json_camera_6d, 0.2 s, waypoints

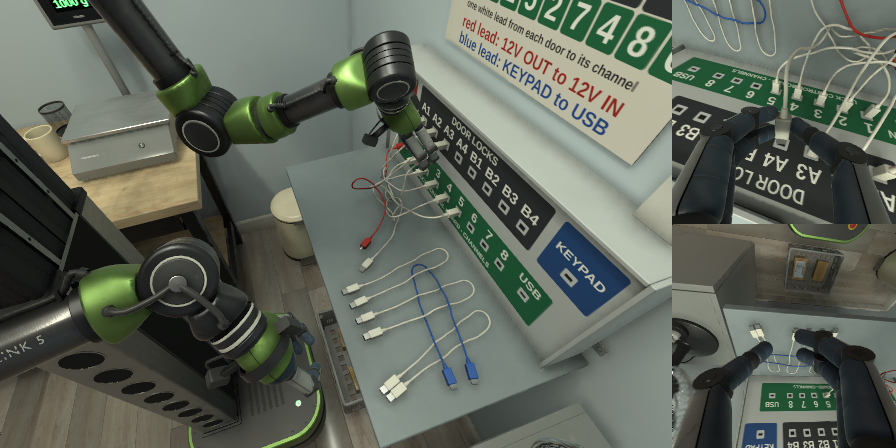R -43 197 478, 37 44 82, -49 -65 58, 23, tips 0 -21 145, 12 19 146, -12 20 147. L 181 -137 666, 54 60 59, -28 -53 80, 10, tips 0 13 144, 12 -14 146, -12 -15 146. Base. Camera 657, -5 -64 -76
{"right": {"position": [-0.043, 0.197, 0.478], "rotation": [-0.786, 0.618, 0.024, -0.493, -0.650, 0.578], "gripper": 0.023, "thumb": [0.000, -0.021, 0.145], "index": [0.012, 0.019, 0.146], "middle": [-0.012, 0.020, 0.147]}, "left": {"position": [0.181, -0.137, 0.666], "rotation": [-0.794, 0.596, 0.121, -0.279, -0.534, 0.798], "gripper": 0.010, "thumb": [0.000, 0.013, 0.144], "index": [0.012, -0.014, 0.146], "middle": [-0.012, -0.015, 0.146]}, "base": [0.000, 0.000, 0.000]}

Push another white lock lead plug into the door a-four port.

{"right": {"position": [-0.041, 0.198, 0.478], "rotation": [-0.779, 0.627, 0.019, -0.506, -0.646, 0.572], "gripper": 0.023, "thumb": [0.000, -0.020, 0.146], "index": [0.012, 0.019, 0.146], "middle": [-0.012, 0.020, 0.146]}, "left": {"position": [0.225, -0.138, 0.679], "rotation": [-0.926, 0.371, 0.068, -0.229, -0.696, 0.681], "gripper": 0.000, "thumb": [0.000, -0.002, 0.137], "index": [0.012, -0.002, 0.141], "middle": [-0.012, -0.002, 0.141]}, "base": [0.000, 0.000, 0.000]}
